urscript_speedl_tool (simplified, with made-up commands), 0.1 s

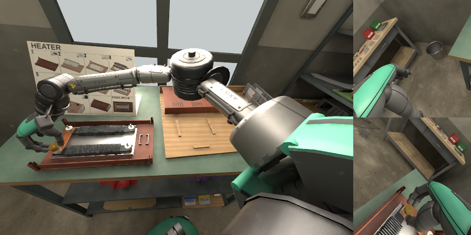R -369 384 228, 0 100 0, -93 0 -37, 22, tips 11 28 124, 24 64 125, 6 65 124, -10 43 56, -22 42 51. L -525 284 -75, 0 100 -1, 92 -1 -40, 96, tips 15 12 123, 21 -106 124, 4 -106 125, -13 -107 122, -28 -104 102. Base. Head -35 37. Camera 450, 6 69 72, 100 -9 0

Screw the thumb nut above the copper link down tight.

right: speedl(in_tool([0.000, 0.000, 0.000, 0.00, 0.00, 0.00]), a=5)
right: rq_move(171)
right: set_thumb([0.012, -0.006, 0.004])
right: set_index([0.000, 0.000, 0.000])
right: set_middle([0.000, 0.000, 0.000])
right: set_ring([0.000, -0.006, 0.026])
right: set_little([0.000, -0.001, 0.011])
left: speedl(in_tool([0.000, 0.000, 0.000, 0.00, 0.00, 0.00]), a=5)
left: rq_move(0)
left: set_thumb([0.000, 0.000, 0.000])
left: set_index([0.000, 0.000, 0.000])
left: set_middle([0.000, 0.000, 0.000])
left: set_ring([0.000, 0.000, 0.000])
left: set_little([0.000, 0.000, 0.000])
set_base([0.000, 0.000, 0.00])
set_head([0.00, 0.00])
